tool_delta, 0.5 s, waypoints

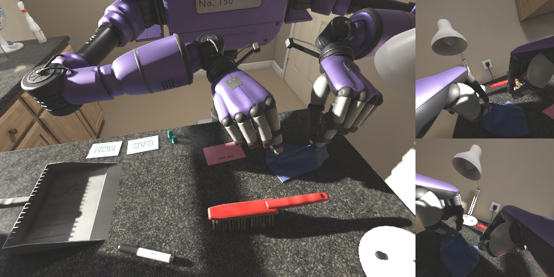R 156 424 385, 42 84 -35, 12 -43 -90, 0, tips 26 71 217, 29 94 220, 11 76 120, -18 72 106, -38 70 96. L 276 424 400, -32 84 -44, -12 43 90, 0, tips 28 -70 215, 29 -98 217, 11 -79 109, -17 -75 98, -38 -73 89. Camera 1423, -5 70 71, 100 7 0

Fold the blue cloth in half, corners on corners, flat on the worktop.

Rt500503499i500496499m500500500r500501500l501501500 L500500500t500492497i501509497m500500500r499500500l501500500
